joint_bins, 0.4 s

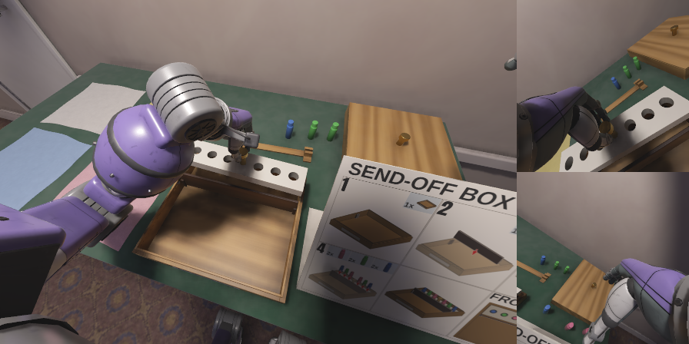R joints 113 56 -42 126 -103 111 -122, 447 -208 1143, 0 0 -100, 100 0 0, 96, tips 15 -12 123, 21 106 124, 4 106 125, -13 107 122. L joints 55 33 -26 139 24 -111 44, 437 152 921, 1 0 -100, -100 -1 -1, 16, tips 15 -29 124, 24 -62 126, 6 -58 125, -10 -43 56. Torso joints 396. Base. Head 18 55. Camera 166 22 1265, 54 18 -82, 31 -95 0

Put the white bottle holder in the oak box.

128 128 128 128 128 128 128 255 128 128 128 128 128 128 128 128 128 128 128 128 122 132 125 129 125 135 131 3 128 128 128 128 128 128 128 128 128 128 128 128 128 128 128 128 128 128
